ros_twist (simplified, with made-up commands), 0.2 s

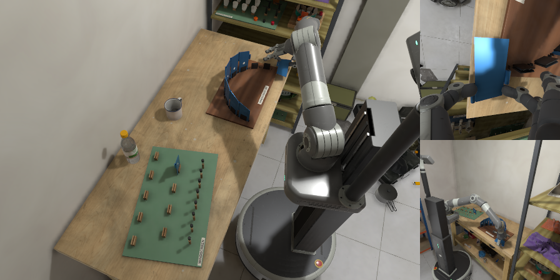R 162 -721 54, 26 -9 -96, 96 -11 27, 47, tips 0 -37 158, 30 109 169, 0 33 160, -30 109 169. Base. Camera 361 697 1338, 9 -55 -83, -99 -15 0

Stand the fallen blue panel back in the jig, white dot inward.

twist: {linear: {x: -0.008, y: -0.017, z: 0.016}, angular: {x: 0.04, y: 0.05, z: -0.49}}
gripper: {position: 0.031}
thumb: {thumb_x: 0.000, thumb_y: 0.000, thumb_z: 0.000}
index: {index_x: 0.000, index_y: 0.000, index_z: 0.000}
middle: {middle_x: 0.000, middle_y: 0.000, middle_z: 0.000}
ring: {ring_x: 0.000, ring_y: 0.000, ring_z: 0.000}
cmd_vel: {linear: {x: 0.000, y: 0.000}, angular: {z: 0.00}}
